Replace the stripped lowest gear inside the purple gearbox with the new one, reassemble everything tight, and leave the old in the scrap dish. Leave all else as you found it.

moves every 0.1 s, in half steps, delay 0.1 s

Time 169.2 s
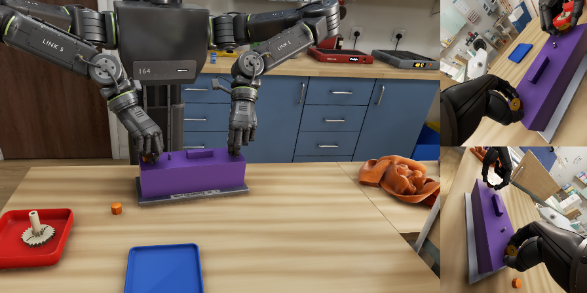C528 R463594411500600500586500448018t513524604i520554605m505555605r491534554l482533549e374522428 L514594426501600500513500599023t513477604i520441605m505441605r491466555l482467550e572523493

R501498502500560500500t501522492i498488496m499490496r500500498 L503500501500586500500t502479492i499512497m500511496r500500497e518522524
R501498502500570500500r500500498l500500498 L502498499498586501500l501500498
R500498500497558499500i498490497r500500498l500500498 L499496498497568502500t501480493i499512497m500509497r500500498l501500498
Rt503519494i498492498m500491497r500500498 L499496498t501481493r500500498
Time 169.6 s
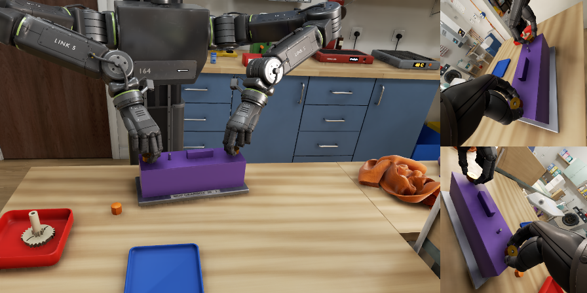C528 R464594411500600500565501424016t511525604i520552605m505555605r491534551l482533546e376524426 L514594426501600501556499583017t514474603i520444605m505444604r492466553l483467548e574525497

Rt504518494i499493498r500500498l500501498 Lr500500498l500500498
R497498499500504500500t505519494r500501498 Lr500500498l500500498
Rr500501498l500501498
Rt505516495i498495498m499492497 Lm499508497r500500498l500499498
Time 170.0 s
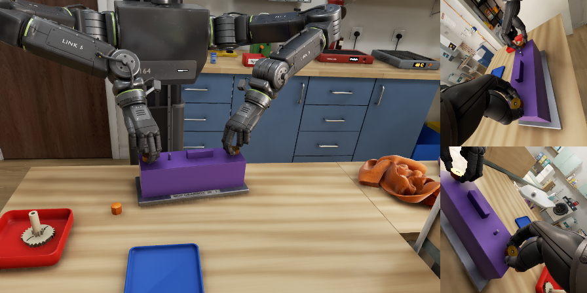C528 R464594411500600500557500418016t511525604i520552605m506555605r492534549l482534544e379525425 L514594426500600499566500575017t514474604i520444605m506445604r492466550l482467545e575526497

Rt504515495m499493497r500501499l500501499
Rt504513496i499496499m499493498
R498498501500506500500t503515495i499495498r500501499 L498498501502508499500t500480492r500499499l500499499
R498498501500528500500t503518494i499493498m500491497r500501499 L498498501502528499500
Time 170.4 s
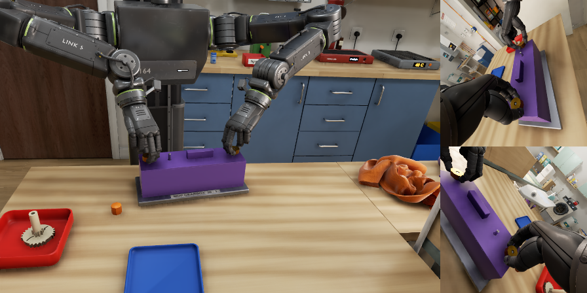C528 R464594411500600500557500418017t512525604i520553605m505555605r492535548l482535543e379525425 L514594426500600499566500575016t514474604i520444605m505446604r492466549l482466544e575526497

R498498501500550500500 L498498501502550499500
R498498501500566500500t503518494i499492497m500490496e557490484 L500498500500566500500t500481493m500507498r500499499l500499499
R498498501500564500500t503513496i499495498m499492497e565474489 L498498501500566500500i498511497
R498498501500546500500 L498498501499546503500t499480492i498512496
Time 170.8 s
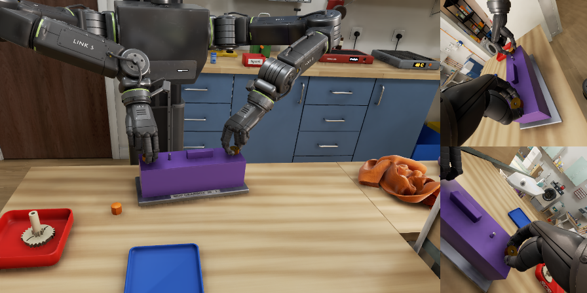C528 R464594411500600500533500406016t512525604i521552605m506555605r492536547l482535543e383525423 L514594426501600500583499555016t514474604i520444605m505445604r492465547l482465543e575530496

Rt504514496i498495499 Lm500507497r499499499
Rt504517495i498494499m500490497 L498498501500510500500
Rt505520493i498492497m500489495
Rt505518494m499489496
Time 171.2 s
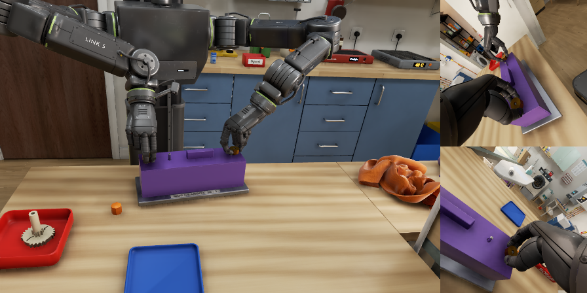C528 R464594411500600500519500402016t512525604i520552605m506556606r492536547l482535543e390522423 L514594426500600500591500542016t514474604i520444605m505445604r491464547l482465542e575533495

Rt504516495i499493498m499490496
Rt504515495i499494498
hold
Rt504514496i499495498m499491497 L498498501500516500500
Rt504513496 L498498501500538500500
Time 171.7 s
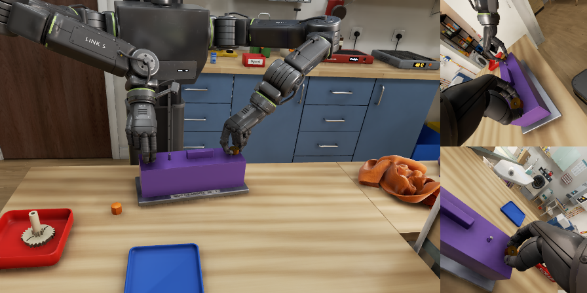C528 R464594411500600500519500402016t512525604i520552605m506555605r492536547l482535543e390521422 L514594426500600500591500542016t514474604i520444605m505445604r491464546l482465542e574533494

L498498501500560500500
L498498501500570500500e478520457
Rt503514495i499494498 L497498502500558500500
Rt503515495 Lt500482493m500508497
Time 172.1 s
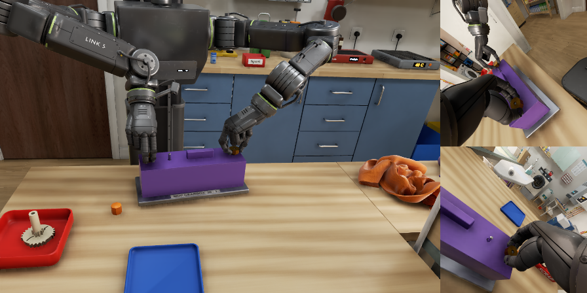C528 R464594411500600500519500402016t512525604i520552605m505555606r492536547l482535543e390521423 L514594426500600500599500517016t513473603i520444605m505445604r491464546l482465542e573536490

Rt503516495m500490496
Rt504518494i498493498 Lt499488496i499509497m500505498
Rm500489496 L497498502500502500500t499486495i499510497
Lt499483495i499511497m500507498
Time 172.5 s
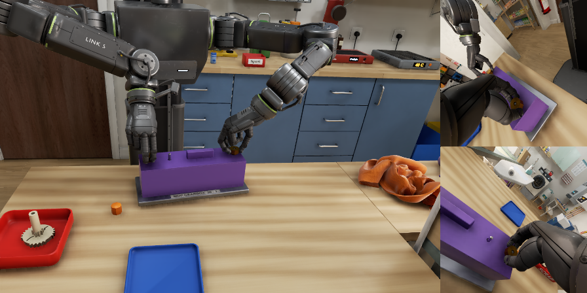C528 R464594411500600500519500402016t512525604i520552605m505555605r492536547l482535543e390521422 L514594426500600500600500502017t513474604i520444605m505445604r491464546l482465542e571537488

Rt504517495 Lt500481493i498512496m500507497
Lt500480492
Rt503515495i499494498m499490496 Lt500478492i498513496m500509497
Rt503513496i499495499m499492497 Lt500479492
Rt503512497 Lt500485495i499510497m501506498
Rt503511497i499496499m500493497 Lt500482494i498511497m500507498
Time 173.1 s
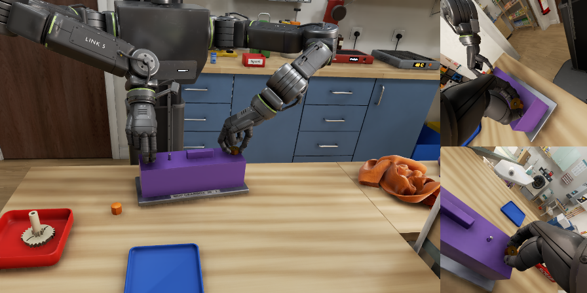C528 R464594411500600500519500402016t512525604i520552605m505555606r492536547l482535543e390521423 L514594426500600500600500501016t513474604i520445605m505445605r491464546l482465542e571537488

Rt503510497 Lt501480493i498513496m500508497
Rt503509498i499497499m500494498 Lt501478492m500509497
Rt503508498 Lt500482494i499511497m500507498
Lt500484495i499510497m500506498
Lt500482493i498511496m500507497
Rt502509498 L497498502500506500500t501480493i498512496m500508497
L498498501500528500500t501481493
Rt502510497m499493497 L498498501500550500500t501479492
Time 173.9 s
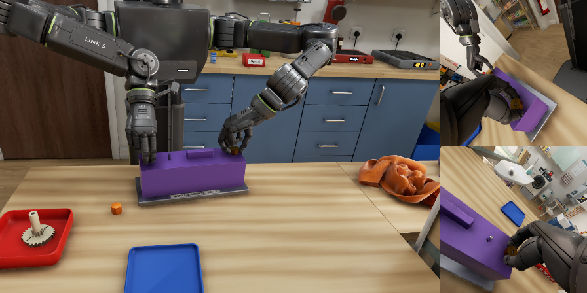C528 R464594411500600500519500402017t513525604i520553605m506556606r492536547l482535543e390521423 L514594426500600500600500500016t513474604i520445605m505446605r491464546l482465542e571537487

Rt502509497 L497498502500566500500t501480493e466506452
L497498502500564500500t500486495i499509497m500505498
Rt502511497 L497498502500546500500
Rt502516495i499494498m500491496
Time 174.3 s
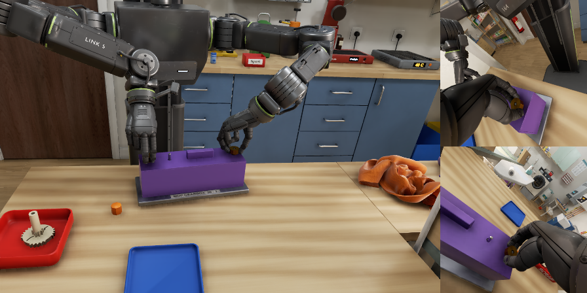C528 R464594411500600500519500402017t513525604i520553605m505555605r492536547l482535543e390522423 L514594426500600500594500467017t513475604i520445605m505446605r491464546l482465542e567538482

Rt503520493i499492497m500489495 Lt499482494i498511497m500506498
Lt500479492i498512496m500507497
Rm499489496 Lt500477492i498513496m500508497
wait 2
Rt502517494 L497498502500514500500t499479492e486486483
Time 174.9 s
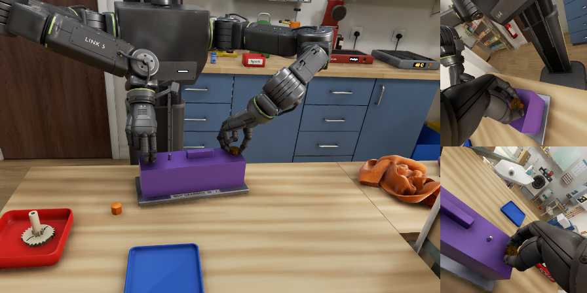C528 R464594411500600500519500402016t513525604i520552605m505555605r492536547l482535543e389522423 L514594426500600500592500461016t514474604i519445605m505446605r491464546l482465542e565538479

L497498502500526500500e477476476
Rt502516495i499494498m500490496 L497498502499536498500t499481493i499512496m500507498e468464468
Rt502515495 L497498504499538498500e463456466
Rm500491496 L499498503499528498500t498482493m500506498
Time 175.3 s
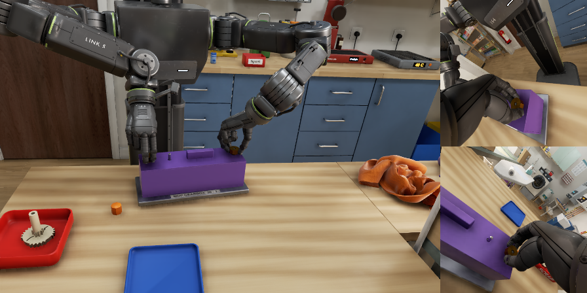C528 R464594411500600500519500402016t513525604i520552605m505555605r492536547l482535543e390521422 L514594425500600500586500449016t514475604i519445605m505446605r491464546l482465542e563535477

Rt502514496i498495499 L499498503t498482494i499511497m500505498
Lt498483494
Rt501514496
Ri499494498m499491497 Lt498484494
Rt501513496i499495498 Li498511497
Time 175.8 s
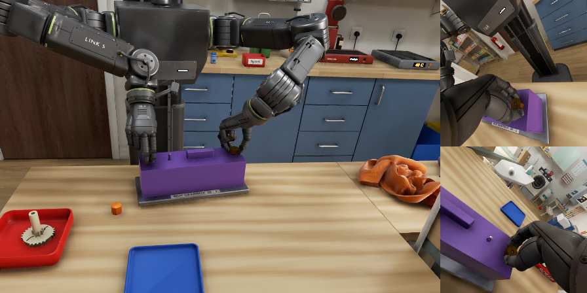C528 R464594411500600500519500402016t513525604i520552605m505555605r492536547l482535543e390521423 L514594425500600500581500441016t514474604i520444605m505446605r491464546l482465542e560531474

Rt501512496m500492497
Rt501511497i499496499
R497498502498508501500t501512497i499495499e513492499 Lt498482494i499512496
R497498502500520500500t501515495i499494498m499491496e528480500
R497498504500530500500e540466502
R497500504500538500500t501514496m499491497e550462504
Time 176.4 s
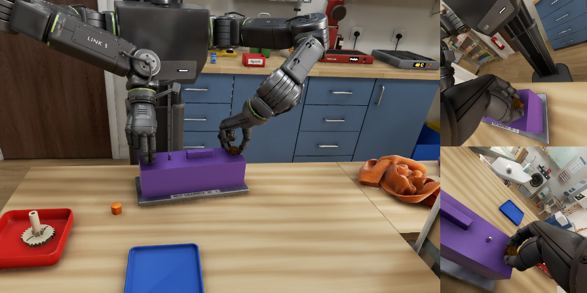C528 R464594411500600500513500401016t512525604i520552605m505555605r492536547l482535543e391520423 L514594425500600500581500441016t514474604i520445605m505446605r491464546l482465542e560531474

R497498502498534501500
Rt503515495m500489496e531480503
Lt498484494
R495498503500504500500t504514496
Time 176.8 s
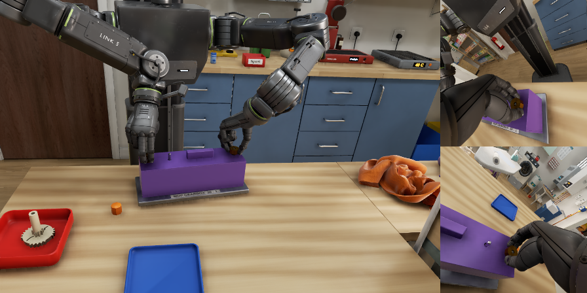C528 R464594411500600500497500400016t511525604i520552605m506556606r492536547l482535543e398515423 L514594426500600500581500441016t513474604i521445605m505445605r491464546l482465542e560531474

hold
hold
L497498502500514500500t498483494m501507498e476476481
Rt504513496i499495499m499490496 L497498502500526500500e454448471
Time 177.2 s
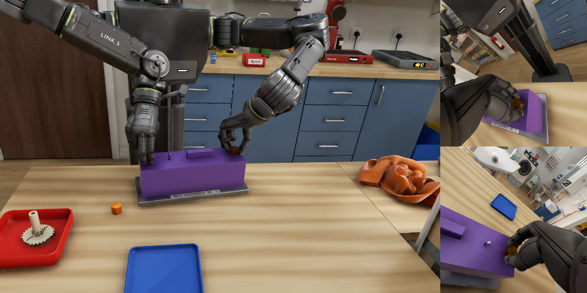C528 R464594411500600500497500400016t511525604i520552605m506556606r492536547l482535543e399515423 L514594426500600500581500441016t513474604i521445605m505445605r491464546l482465542e560531474

L497498502500536500500e433428462
L497498502500536500500e423428461
Rt504512497i499496499m499491497 L499498503499528498500
Rt504511497m499492497 Lm500505498
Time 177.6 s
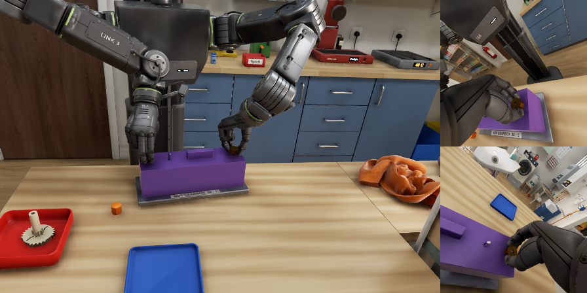C528 R464594411500600500497500400016t512525604i520552605m506556606r492536547l482535543e399515423 L514594425499600500569500427016t514474604i521445605m505446605r491464546l482465542e551521470

Rt504510497 L499498503
Rt503509498i499496499 Lt497484494
Ri499497499
hold
Rt503508498m499493498 Lt497483494
hold
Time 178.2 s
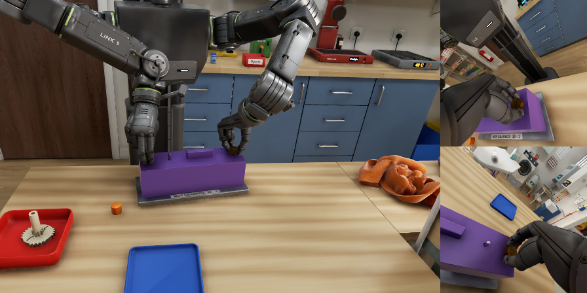C528 R464594411500600500496500400017t513525604i521553605m506556606r492536547l482535543e399515423 L514594425500600500566500424016t514474604i521445605m505446605r491464546l482465542e548518468

Rm499493497 Lt497482493
hold
Rt503507498 L500498504i497512496m501506498
hold
Rt503510497m499492497
Rt503513496i498495498m499491496 Lt498481493m501507497
Rt503514495i498494498m499490496
Rt503515495i498493498m499489496
Rt503518494i498492497m499488495
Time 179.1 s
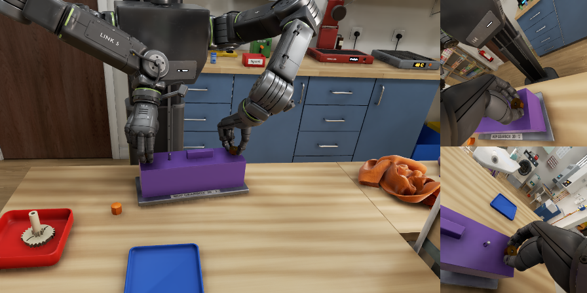C528 R464594411500600500497500400017t513525604i520553605m505556605r492536547l482535543e399515423 L514594425500600500566500424016t514474604i520445605m505446605r491464546l482465542e548518469

R499498503500500500500t502509498i499496499m500494498 L499498503500500500500t498490497i499506498m500503499
R499498503500498500500t500499500i501500500m501500500e504490503 L499498503500498500500t500499500i500501500m500501500
Ri500501500m500501500e505486504 Lt500501500i500499500m500499500
R497498504500498500500t500499500i500502500m500502500e508482507 L500496504500498500500t500501500i500499500m500498500
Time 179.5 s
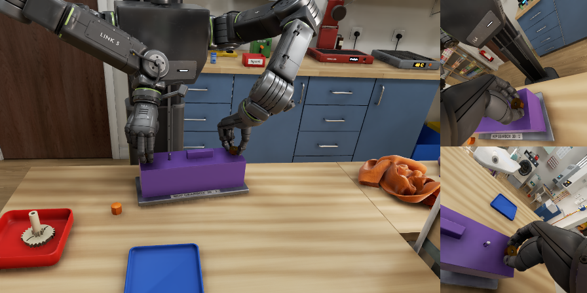C528 R464594411500600500497500400019t513524604i521553605m505557605r492536547l482535543e399514423 L514594425500600500566500425018t514476604i520444605m505446605r491464546l482465542e548518469

R499486503t500498500i499502500m500502500e510468513 L502486503t500502500i500498500m500498500
R498464501t500497500i500503500m500503500e502456520 L499466503t500502500i500497500m500497500e477466499
R486458483500486500500t500497500i500504500m500503500e466464521 L499456503500480500500t499507500i500494500m501493500r500501503l500501503e488458511
R462470453500456500500t500497500m500501500r500500501l500500501e403504516 L497458504500442500500m501493500e530474536
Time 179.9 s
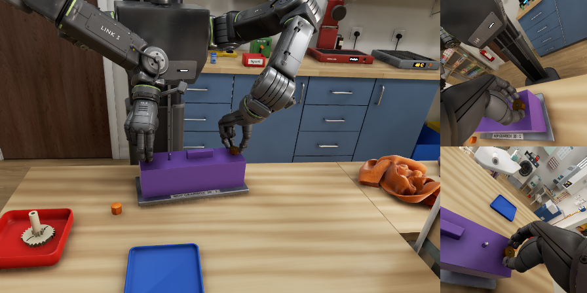C528 R464591411500600500498500400024t513521604i520557605m505560605r492536547l482535543e400509425 L514592426500600500567500426024t514478604i520441605m505442605r491464547l482465542e548516469

R442502425500430500500r500500503l501498502e352560510 L499466503500408500500t499505500m500496500r500501506l501502505e578506562
R430536409500414500500r500499503l500499502e336604510 L498472501500386500500r500501503l500501502e602528580
R434566411499418498500t500499500r500498505l500499504e359626511 L500474500500378500500l501502503e604536591
R444592428497434499500r500499503l500499504e399626509 L500474500498376501500r500500502l501501502e592534595
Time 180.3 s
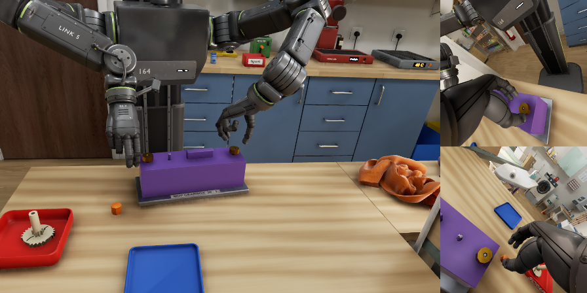C528 R456592399499600501534501406028t512519604i520560605m505560605r492535550l482534545e381515427 L514586426501600500594499466035t513484604i520437605m505436605r491466552l482467547e556514477

R459596452497454499500r500500503l500500503e445600504 L501474502499374503500r500499503l501500503e577530592
R477584476r500500502 L499472503499374503500r500500502l500500501e559518584
R491558492l501500501 L499472503499374503500r500500502l500500501e538496572
R497532499r500500502 L499472503497376504500e522480559
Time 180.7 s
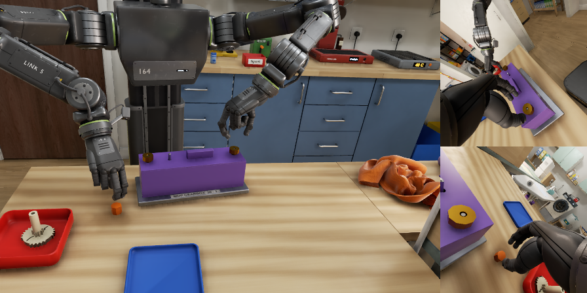C528 R449606391500600500557500418028t512519604i520560605m505560605r492534554l481533549e369531429 L514582426502600501594498535035t513484604i520437605m505436605r491466555l482468549e569518492

R498514501 L497472504497376502500e507470542
Rr500500501l500500501 L495474503497376502500e503482521
L496474500497382502500e494486501
L498476497497392502500
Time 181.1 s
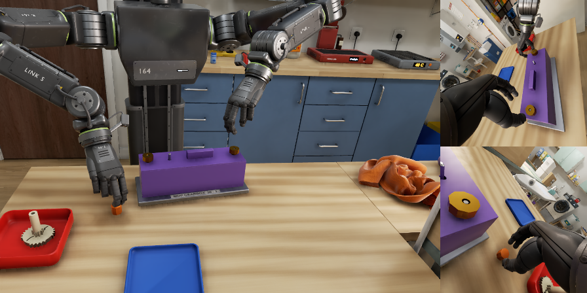C528 R449609391500600500557500418028t512519604i520560605m505560605r492534555l482533550e369534428 L514579426501600502549498587035t513484604i520437605m505436605r491466556l482468550e572514500

L500480496497418502500
L499486498497450502500
hold
hold
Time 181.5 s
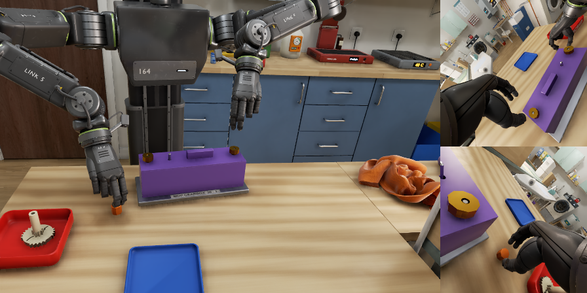C528 R449609391500600500557500418028t512519604i520560605m505560605r492534555l482533550e369534428 L514576425500600500508500600035t513484604i520437605m505436605r491466556l482468550e570512499

hold
hold
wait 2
R501514502
R501528502t500502500i500497500m500497500
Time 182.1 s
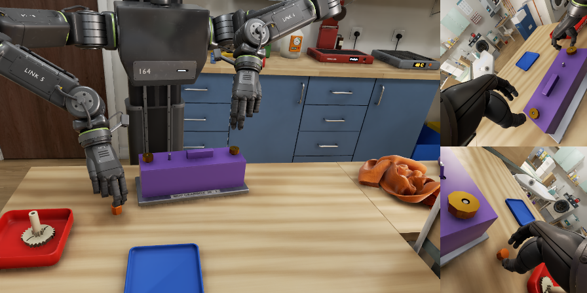C528 R449609391500600500557500418028t512519604i520560605m505560605r492534555l482533550e369534428 L514576425500600500507500600035t513484604i520437605m505436605r491466556l482468550e570512498

R501538502t500508500i500491500m500491500
R501538502i500493500m500493500 L501500502
R499526503t501507499i499497499m500497499r500500499l500500499
Rt502514496i498494498m500494497r500500498l500500498
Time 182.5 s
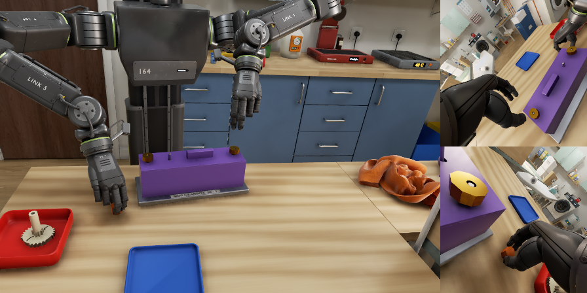C528 R449615391500600500557500418017t512524605i521553606m505554606r492534555l482533550e370537427 L514576425500600500507500600035t513484604i520437605m505436605r491466556l482468550e570512498

Rt502522492i498490496m499490495r500500497
Rt502521492l501500498
Rt502521492i498489496m500489496r500500498l501501498
R500496500r500500498
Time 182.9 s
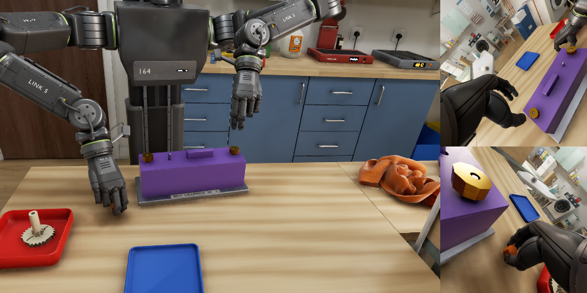C528 R449616391500600500557500418013t513527604i520552605m504553604r492534552l482533548e370538427 L514576426500600500507500600035t513484604i520437605m505436605r491466556l482468550e570512498

R500476500t502520492r500500498l500500498
R501448502500498500500r500500498l500500498
R504410507500494500500e486452512
R512382514499488498500r500500498l500500498e486436517
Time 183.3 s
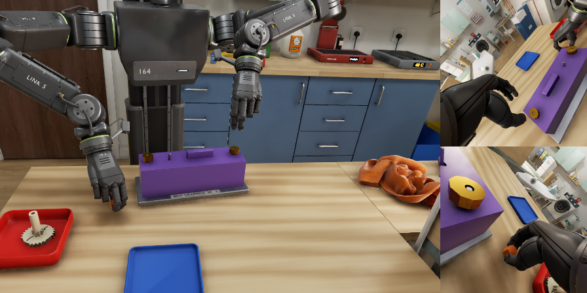C528 R449612391500600500558500418013t513527604i520553605m505553605r492534550l482534545e369537427 L514576425500600500507500600035t513484604i520437605m505436605r491466556l482468550e570512498

R533378534499468498500
R556390555498446497500
R580414577496422497500r499501499l500501499
R594434589497408495500
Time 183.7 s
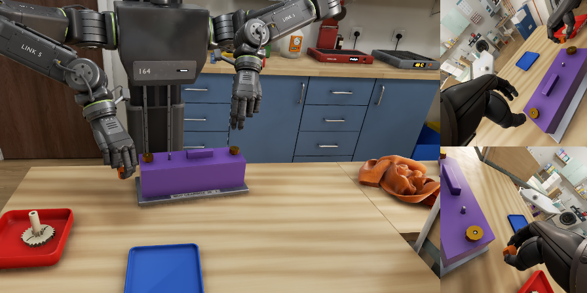C528 R455593396501600499572499431013t513527604i520553605m505553605r492534548l482534544e368527430 L514576426500600500507500600035t513484604i520437605m505436605r491466556l482468550e570512498

R600454595497402495500
R597470590499406494500e561486475
R573494569499428494500t501520492r500501499e551500476
R546516545502456495500
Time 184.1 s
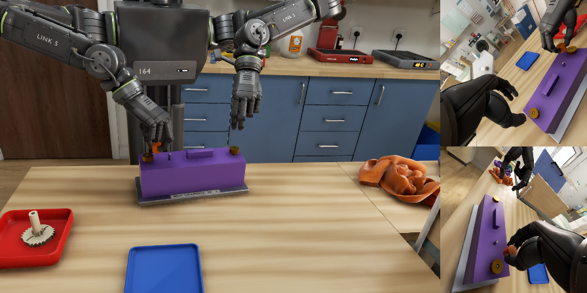C528 R471586410503600498597496477013t513527604i520553605m505553605r491535548l482535543e374522428 L514576425500600500507500600035t513484604i520437605m505436605r491466556l482468550e570512498

R522522522
R508516509501492497500
hold
hold
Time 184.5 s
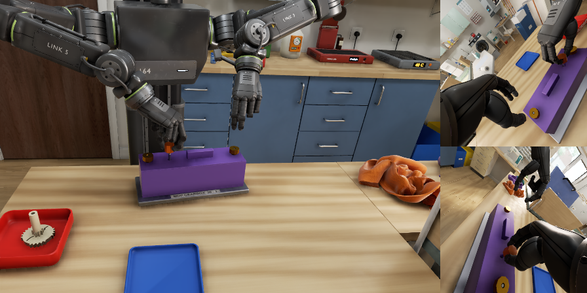C528 R475588414505600499599495490013t512527604i520552605m505553605r491536547l482535543e379523425 L514576425500600500507500600035t513484604i520437605m505436605r491466556l482468550e570512498

L499498503
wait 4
R499506503501500502500t503527488i498486495m499485493r500501500
R499512503500500504500t503529486i498485494m499485492
R499516503
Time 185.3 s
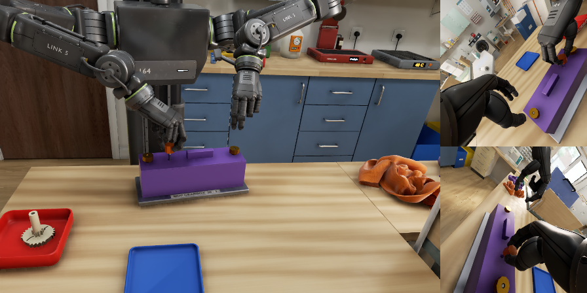C528 R475589414506600499599494490013t512527604i520552605m505553605r491536547l482535543e379524425 L514576426500600500507500600035t513484604i520437605m505436605r491466556l482468550e570512498

R499516503m500484492
R499512503
hold
hold
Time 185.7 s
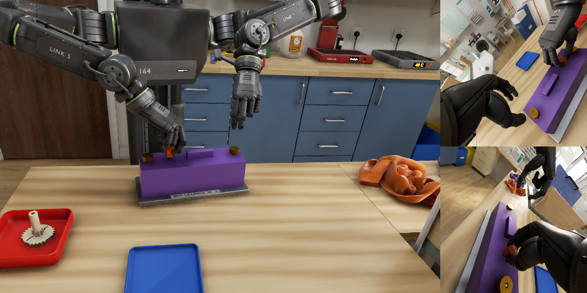C528 R475591414504600499599496490012t511528603i520552605m504553605r491536547l482535543e380524425 L514576426500600500507500600035t513484604i520437605m505436605r491466556l482468550e570512498

hold
hold
R498508501
R498514501
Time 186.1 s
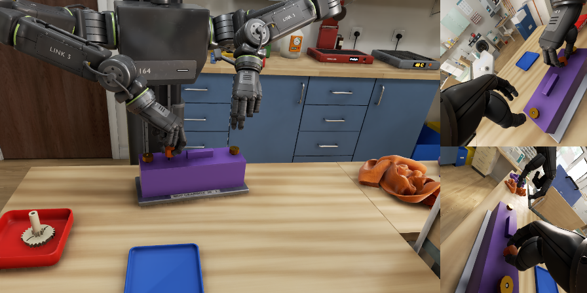C528 R475591414504600499599496490012t511528603i520552605m505553605r491536547l482535543e380524425 L514576426500600500507500600035t513484604i520437605m505436605r491466556l482468550e570512498

R498520501
R498524501
R499524503
R499526503
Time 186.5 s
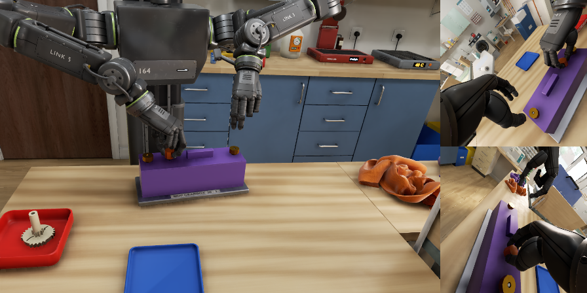C528 R475593414504600499599496490012t511528603i520552604m505553605r491536547l482535543e381525424 L514575426500600500507500600035t513484604i520437605m505436605r491466556l482468550e570512498

hold
Rt507529486m500485493
R498512501
R498506501t505523491i498490497m500489496
R498502501t501508498i499496499m500496499
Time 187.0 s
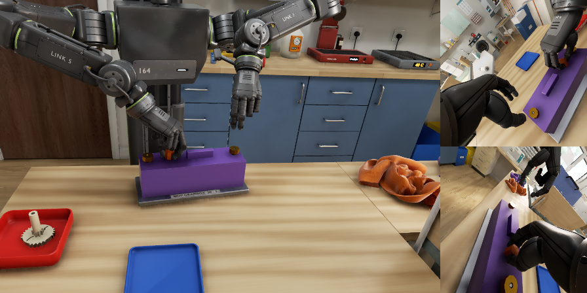C528 R475594414504600499599496490012t510527603i520551604m505553604r491536547l482535543e381526424 L514576426500600500507500600035t513484604i520437605m505436605r491466556l482468550e570512498

Rt500499500i499500500m499500500
R498502501t500499500i500501500m500501500
R498498501t500499500i500502500m500501500
R498480501500500504500t500499500i500502500m500502500
